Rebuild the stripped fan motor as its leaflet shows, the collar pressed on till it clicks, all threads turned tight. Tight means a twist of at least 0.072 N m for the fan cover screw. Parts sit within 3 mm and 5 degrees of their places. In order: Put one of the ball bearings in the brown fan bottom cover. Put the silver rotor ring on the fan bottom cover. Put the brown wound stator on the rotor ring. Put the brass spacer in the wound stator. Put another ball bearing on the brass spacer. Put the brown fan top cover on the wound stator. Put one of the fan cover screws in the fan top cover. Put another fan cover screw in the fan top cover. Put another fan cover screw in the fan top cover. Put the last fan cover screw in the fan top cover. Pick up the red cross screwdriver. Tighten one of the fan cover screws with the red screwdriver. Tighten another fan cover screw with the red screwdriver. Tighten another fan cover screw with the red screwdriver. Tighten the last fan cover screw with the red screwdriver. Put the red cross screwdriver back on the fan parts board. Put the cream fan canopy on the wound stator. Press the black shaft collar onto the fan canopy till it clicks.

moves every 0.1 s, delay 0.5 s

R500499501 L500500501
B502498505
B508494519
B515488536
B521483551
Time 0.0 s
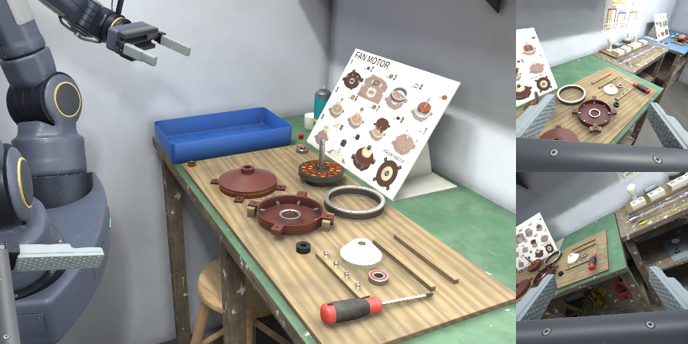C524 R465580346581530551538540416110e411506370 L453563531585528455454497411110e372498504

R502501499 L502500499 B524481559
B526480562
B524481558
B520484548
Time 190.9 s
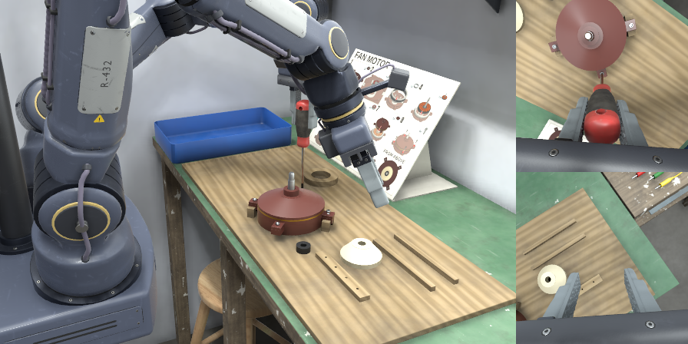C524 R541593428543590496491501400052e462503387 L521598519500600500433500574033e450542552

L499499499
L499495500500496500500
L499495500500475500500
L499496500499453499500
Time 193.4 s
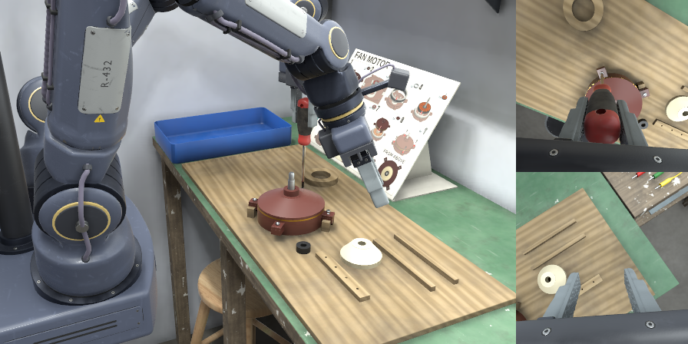C524 R541593428543590496491500400052e462503387 L521597519500600500578500437033e447527541

L499506501500491500500
L499505500500523500500
L499503500500547500500
L499503501500557500500
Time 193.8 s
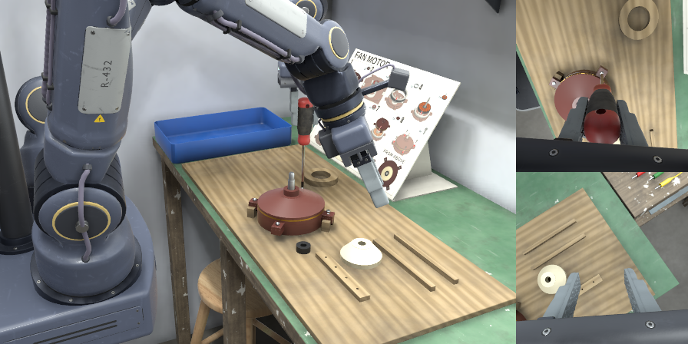C524 R541593428543590496491500400052e462503387 L521597519500600500598500521033e446523536

L499502501500560500500
L499502501500560500500
L499502501500562499500
L499502501500562499500
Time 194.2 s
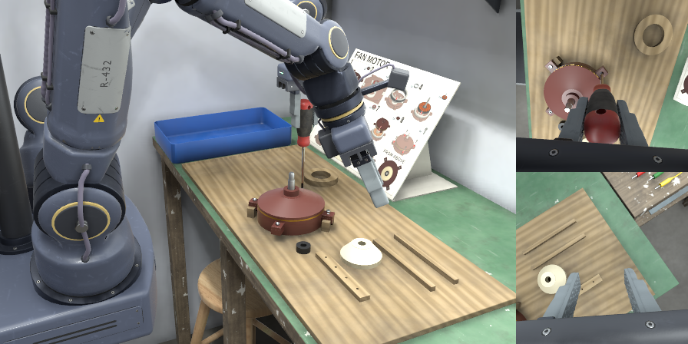C524 R541593428543590497491501400052e462503387 L521597519500600500594500535033e446523536

L499502501500560499500
L499502501500561500500
L500502501500561500500
L499502500500561499500
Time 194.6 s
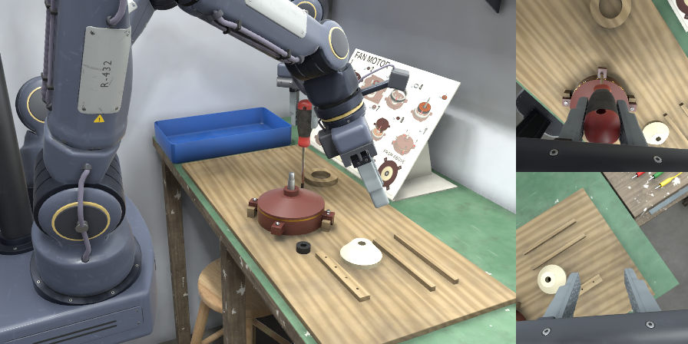C524 R541593428543590497491501400052e462503387 L521598519499600500588501453033e447526540

L499502500500560499500
L499502500500561499500
L500502501499560500500
L500502501499560500500
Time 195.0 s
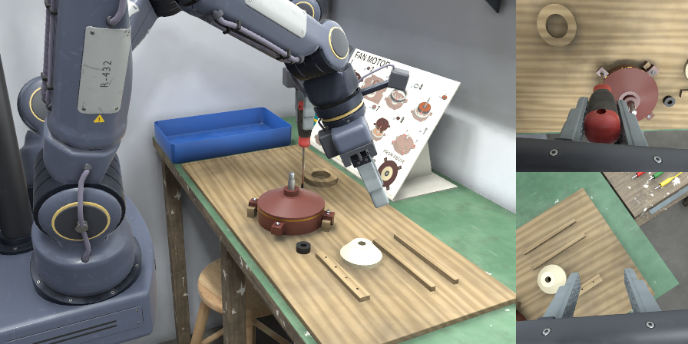C524 R541593428543590497491501400052e462503387 L521598519499600500517500401033e448530544

L500502500499561499500
L499502500500561499500
L499502500500561499500
L500502500499560500500
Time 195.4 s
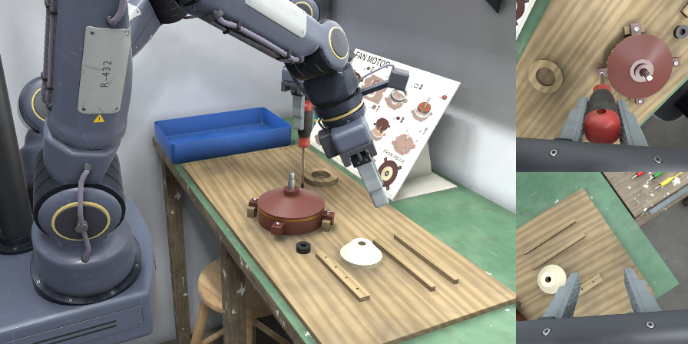C524 R541593428543590497491501400052e462503387 L521598519500600501434501425033e448534548

L500502500499561500500
L499502500499560500500
L499502500500556500500
L499502499500536500500
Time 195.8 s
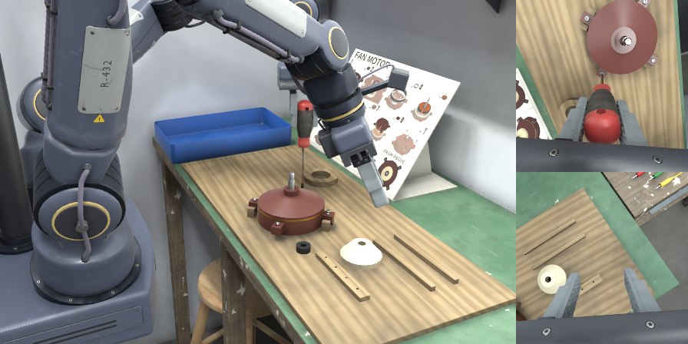C524 R541593428543590496491501400052e462503387 L521598519500600501400500506033e449539551

L499502500499514500500
hold
hold
L499498500
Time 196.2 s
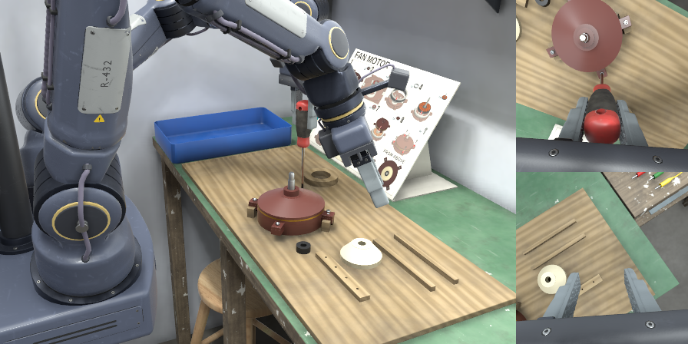C524 R541593428543590496491501400052e462503387 L521598519500600500441500581033e451543553

L499495500500497500500
L499495500500476500500
L498497500500453499500
L498498500500443499500
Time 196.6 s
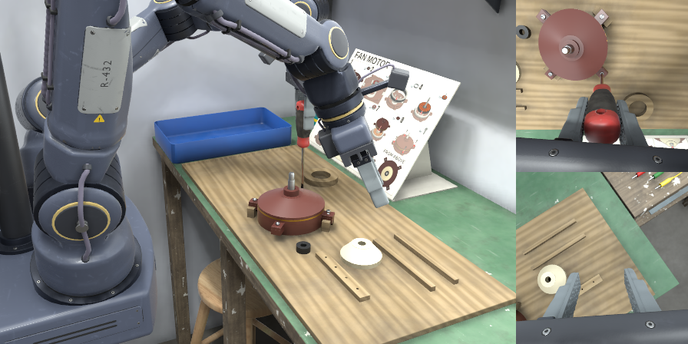C524 R541593428543590496491501400052e462503387 L521598519500600500469500595033e451545553

L499499499499441500500
L500499499499440500500
L499499500500441500500
L498499500500441500500
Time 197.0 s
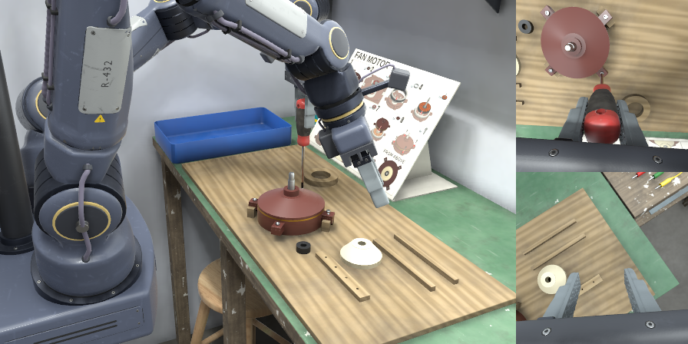C524 R541593428543590496491500400052e462503387 L521597519500600500455500589033e451544553

L499499500500440499500
L499499500500440499500
L499498500500440500500
L499499500500441500500
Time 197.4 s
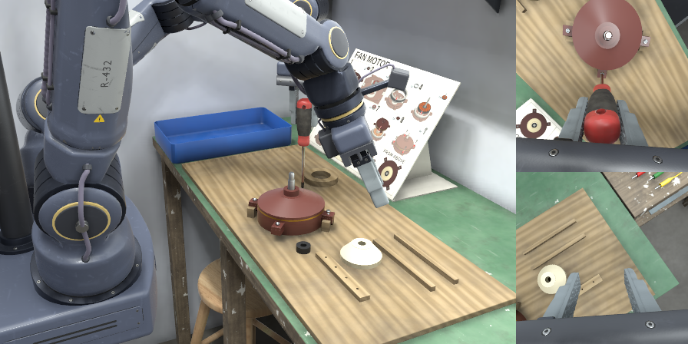C524 R541593428543590496491500400052e462503387 L521597519500600500403500523033e450539551

L499499500500441500500
L499499500500441500500
L499499500500440500500
L499499500500441499500
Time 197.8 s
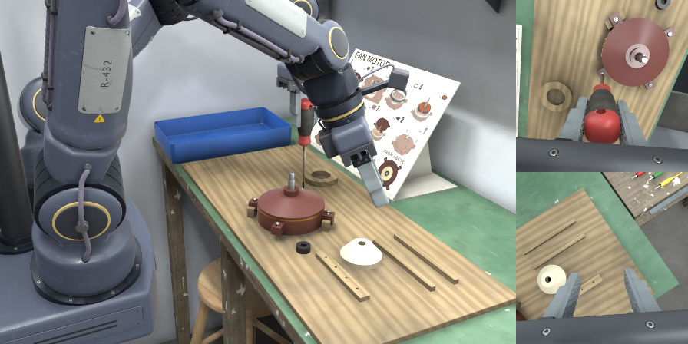C524 R541593428543590496491500400052e462503387 L521597519501600500421501438033e448534548

L498499500500441499500
L498499500500441500500
L499498500500442500500
L499499500500441500500
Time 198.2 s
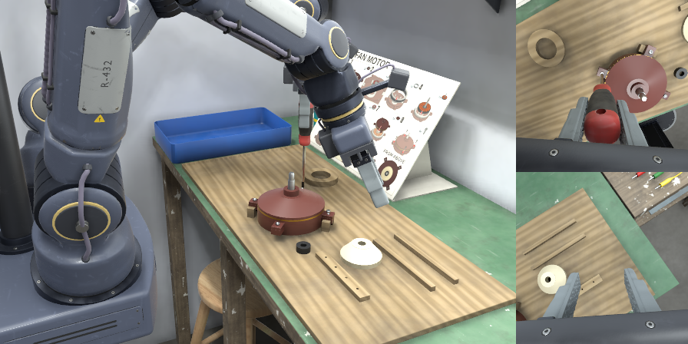C524 R541593428543590496491500400052e462503387 L521597519500600500499500400033e447530544

L499499500499441500500
L499499500499440500500
L499499500500444500500
L499503500500465500500
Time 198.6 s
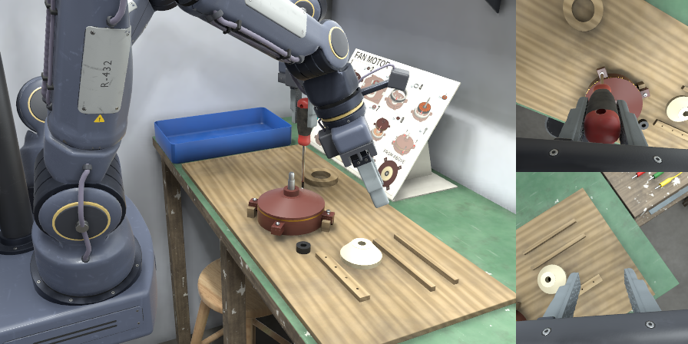C524 R541593428543590496491500400052e462503387 L521597519500600500577500437033e446526540

L499506500500491500500
L499505500500523500500
L499503500500547500500
L499502500500558500500
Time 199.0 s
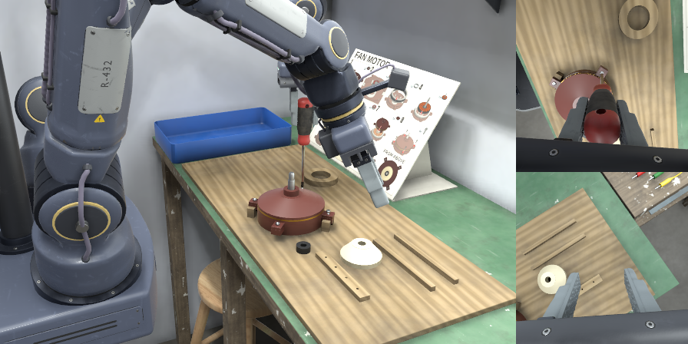C524 R541593428543590496491500400052e462503387 L521597519500600500598500520033e446523536

L499502501500560500500
L499502501500561500500
L499502501500561499500
L499502501500561499500
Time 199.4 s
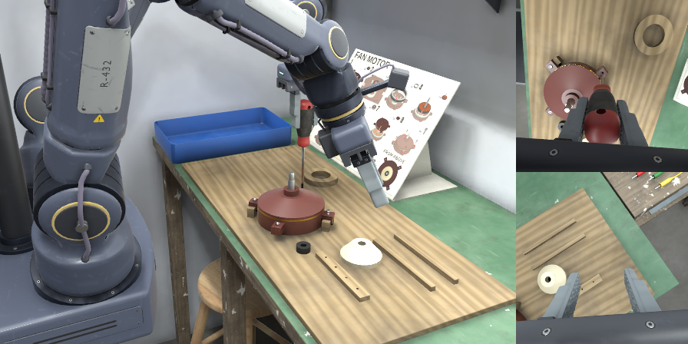C524 R541593428543590497491501400052e462503387 L521598519500600500593500536033e446522535

L499502501500561499500
L499502501500562499500
L500502500500560499500
L500502500500561499500
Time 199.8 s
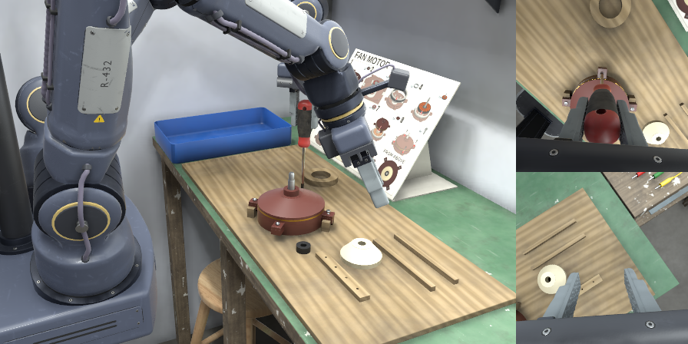C524 R541593428543590497491501400052e462503387 L521598519499600500588501452033e447526540

L500502500500560499500
L500502500500561499500
L500502501499560499500
L500502501499560499500
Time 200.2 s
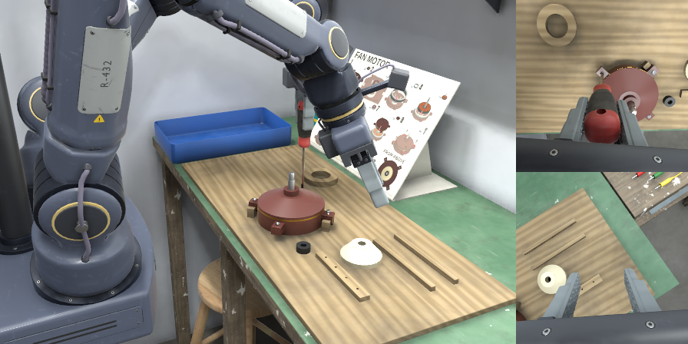C524 R541593428543590497491501400052e462503387 L521598519500600500517500402033e447530544

L499502500499561499500
L499502500500561499500
L500502500500562500500
L500502500500560500500
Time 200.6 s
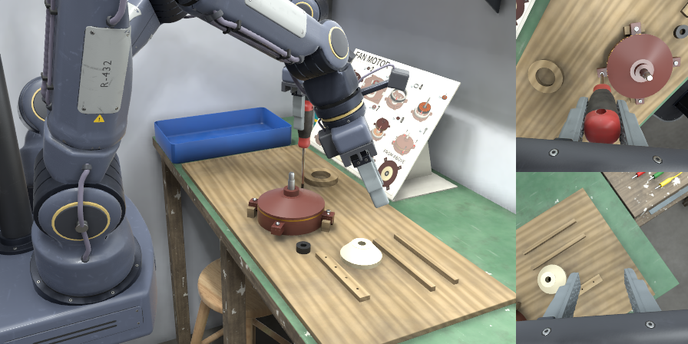C524 R541593428543590497491501400052e462503387 L521598519500600501433500425033e449534547

L499502500499560500500
L499502500499560500500
L499502500500556500500
L499502500500536500500
